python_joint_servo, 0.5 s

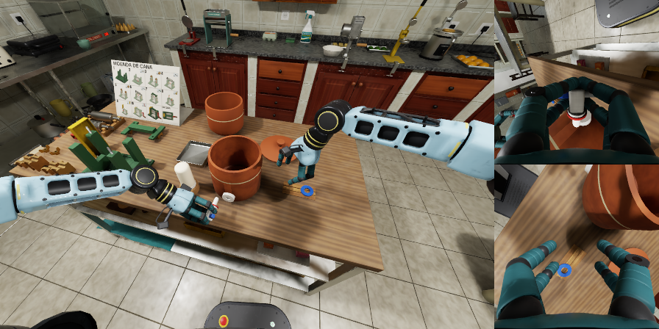R joints 98 42 -105 95 104 -66 22, 510 -117 167, 5 28 -96, 88 45 17, 57, tips 19 -36 131, 19 37 131, -19 37 131, -19 -36 131. L joints 89 65 -120 110 133 -42 -96, 382 140 79, -11 -72 -69, 25 65 -71, 0, tips 19 8 127, 19 -4 126, -19 -16 130, -19 16 131. Torso joints 734. Base. Camera 132 5 612, 67 3 -74, 5 -100 0
right.servo_j([1.718, 0.732, -1.828, 1.666, 1.809, -1.153, 0.380])
right.gripper.move(0.057)
right.move_thumb(0.019, -0.036, 0.131)
right.move_index(0.019, 0.037, 0.131)
right.move_middle(-0.019, 0.037, 0.131)
right.move_ring(-0.019, -0.036, 0.131)
left.servo_j([1.549, 1.138, -2.096, 1.920, 2.327, -0.740, -1.676])
left.gripper.move(0.000)
left.move_thumb(0.019, 0.008, 0.127)
left.move_index(0.019, -0.004, 0.126)
left.move_middle(-0.019, -0.016, 0.130)
left.move_ring(-0.019, 0.016, 0.131)
torso.move(0.734)
base.move(0.000, 0.000, 0.000)

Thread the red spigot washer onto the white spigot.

right.servo_j([1.679, 0.718, -1.948, 1.573, 1.670, -1.180, 0.727])
right.move_ring(-0.019, -0.037, 0.132)
left.servo_j([1.485, 0.980, -2.085, 1.796, 2.385, -0.740, -1.591])
left.move_thumb(0.019, 0.003, 0.125)
left.move_index(0.019, 0.005, 0.121)
left.move_middle(-0.019, 0.005, 0.121)
left.move_ring(-0.019, -0.006, 0.121)
